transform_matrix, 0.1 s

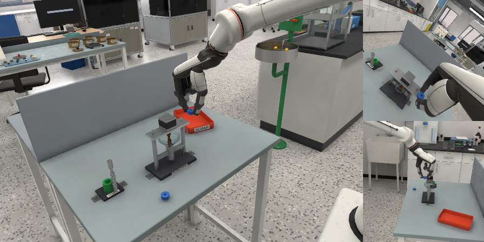R 630 5 201, 0 1 -100, 100 -2 0, 10, tips 22 44 177, 22 86 178, 10 64 89, -14 62 79, -31 60 72. Base. Camera 136 623 574, 58 -67 -47, -77 -63 -5
matrix: 0.020 1.000 0.001 0.630 1.000 -0.020 0.007 0.005 0.007 0.001 -1.000 0.201; gripper: 0.010; thumb: 0.022 0.044 0.177; index: 0.022 0.086 0.178; middle: 0.010 0.064 0.089; ring: -0.014 0.062 0.079; little: -0.031 0.060 0.072
base: 0.000 0.000 0.000

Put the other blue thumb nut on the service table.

matrix: 0.227 0.974 -0.002 0.598 0.974 -0.227 -0.001 -0.005 -0.002 -0.001 -1.000 0.196; gripper: 0.000; thumb: 0.022 0.059 0.173; index: 0.024 0.071 0.173; ring: -0.015 0.061 0.079
